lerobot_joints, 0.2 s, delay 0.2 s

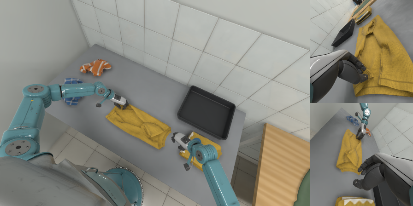R joints 78 48 -81 101 90 -52 -23, 493 -142 913, 0 0 -100, 34 94 0, 27, tips 16 25 124, 21 68 126, 4 68 125. L joints 65 60 -83 86 101 -38 -44, 501 296 800, 0 1 -100, -56 83 1, 10, tips 15 -34 125, 21 -59 126, 4 -58 126. Torso joints 301. Base. Camera 249 -99 1692, 42 23 -88, 60 -80 7
{"right_j1.pos": 78.3, "right_j2.pos": 48.2, "right_j3.pos": -81.4, "right_j4.pos": 100.8, "right_j5.pos": 90.1, "right_j6.pos": -51.7, "right_j7.pos": -23.3, "right_grip.pos": 29, "right_thumb_x.pos": 15.6, "right_thumb_y.pos": 25.4, "right_thumb_z.pos": 124.3, "right_index_x.pos": 20.9, "right_index_y.pos": 68.0, "right_index_z.pos": 125.6, "right_middle_x.pos": 3.8, "right_middle_y.pos": 67.7, "right_middle_z.pos": 125.2, "left_j1.pos": 64.6, "left_j2.pos": 59.7, "left_j3.pos": -82.6, "left_j4.pos": 86.1, "left_j5.pos": 101.1, "left_j6.pos": -37.7, "left_j7.pos": -44.3, "left_grip.pos": 10, "left_thumb_x.pos": 15.1, "left_thumb_y.pos": -33.9, "left_thumb_z.pos": 124.7, "left_index_x.pos": 21.3, "left_index_y.pos": -59.4, "left_index_z.pos": 126.0, "left_middle_x.pos": 4.3, "left_middle_y.pos": -58.5, "left_middle_z.pos": 125.9, "t1.pos": 300.6, "forward.pos": 0.0, "left.pos": 0.0, "turn_left.pos": 0.0}

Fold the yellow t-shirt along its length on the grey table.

{"right_j1.pos": 78.4, "right_j2.pos": 48.2, "right_j3.pos": -81.4, "right_j4.pos": 100.8, "right_j5.pos": 90.1, "right_j6.pos": -51.8, "right_j7.pos": -23.3, "right_grip.pos": 29, "right_thumb_x.pos": 15.4, "right_thumb_y.pos": 24.7, "right_thumb_z.pos": 124.0, "right_index_x.pos": 20.9, "right_index_y.pos": 67.9, "right_index_z.pos": 125.7, "right_middle_x.pos": 3.8, "right_middle_y.pos": 67.9, "right_middle_z.pos": 125.2, "left_j1.pos": 64.3, "left_j2.pos": 60.0, "left_j3.pos": -82.4, "left_j4.pos": 86.1, "left_j5.pos": 101.5, "left_j6.pos": -37.7, "left_j7.pos": -44.9, "left_grip.pos": 0, "left_thumb_x.pos": 15.0, "left_thumb_y.pos": -40.0, "left_thumb_z.pos": 124.2, "left_index_x.pos": 21.4, "left_index_y.pos": -49.6, "left_index_z.pos": 125.1, "left_middle_x.pos": 4.3, "left_middle_y.pos": -49.7, "left_middle_z.pos": 125.2, "t1.pos": 300.6, "forward.pos": 0.1, "left.pos": 0.0, "turn_left.pos": 0.0}
